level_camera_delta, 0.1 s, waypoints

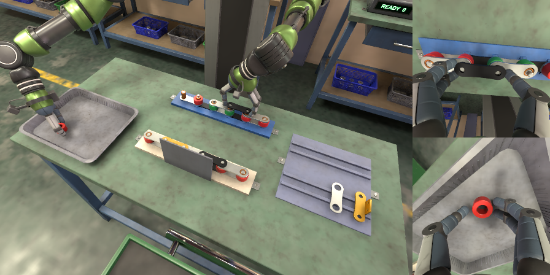R -485 575 496, 0 100 0, -57 0 82, 43, tips 0 -31 145, 12 29 147, -12 29 146. L 123 536 565, 3 100 2, -90 2 43, 82, tips 0 50 145, 12 -50 147, -12 -48 147. Base. Camera 1439, 2 78 62, 100 -2 0

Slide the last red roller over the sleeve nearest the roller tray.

R500501499500500500492t500504500i500495500m500495500 L502500500499500498503t500502500i500498500m500498500 B500500500
